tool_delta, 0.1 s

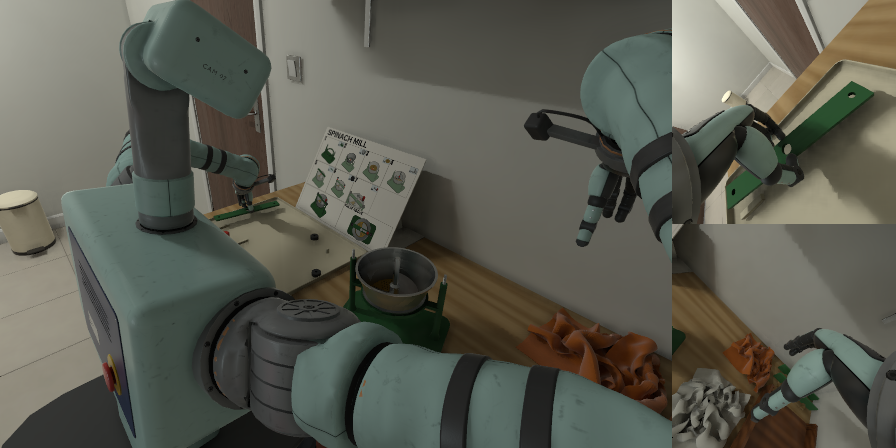R 322 232 407, 0 100 0, 75 0 66, 81, tips 13 -10 103, 18 89 104, 3 89 105. L -294 603 1142, 9 100 -2, 58 -7 -81, 15, tips 14 -18 91, 15 -54 91, 5 -38 54. Base. Camera 629, 0 50 87, 100 0 0

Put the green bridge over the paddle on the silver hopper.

R500500500500500500500 L500500496500500500485t500498498i500504498m500501501 B500500500
